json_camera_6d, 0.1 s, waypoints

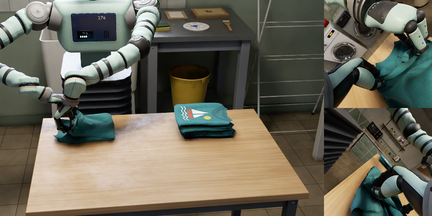R -362 26 1884, 30 83 47, 95 -32 -4, 0, tips 14 35 103, 18 48 105, 4 48 105. L -348 79 1786, 31 83 47, 94 -32 -5, 0, tips 14 -35 103, 17 -48 105, 3 -47 104. Base. Camera 941, 2 -89 -46
{"right": {"position": [-0.362, 0.026, 1.884], "rotation": [-0.118, -0.454, 0.883, 0.946, -0.322, -0.040], "gripper": 0.000, "thumb": [0.014, 0.035, 0.103], "index": [0.018, 0.048, 0.105], "middle": [0.004, 0.048, 0.105]}, "left": {"position": [-0.348, 0.079, 1.786], "rotation": [-0.115, -0.459, 0.881, 0.945, -0.325, -0.046], "gripper": 0.000, "thumb": [0.014, -0.035, 0.103], "index": [0.017, -0.048, 0.105], "middle": [0.003, -0.047, 0.104]}, "base": [0.000, 0.000, 0.000]}

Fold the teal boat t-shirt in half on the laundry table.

{"right": {"position": [-0.369, 0.031, 1.886], "rotation": [-0.118, -0.451, 0.885, 0.942, -0.333, -0.045], "gripper": 0.000, "thumb": [0.015, 0.047, 0.098], "index": [0.017, 0.038, 0.102], "middle": [0.004, 0.044, 0.103]}, "left": {"position": [-0.356, 0.082, 1.788], "rotation": [-0.114, -0.455, 0.883, 0.944, -0.325, -0.045], "gripper": 0.000, "thumb": [0.014, -0.045, 0.099], "index": [0.017, -0.037, 0.101], "middle": [0.003, -0.045, 0.103]}, "base": [0.000, -0.001, 0.000]}
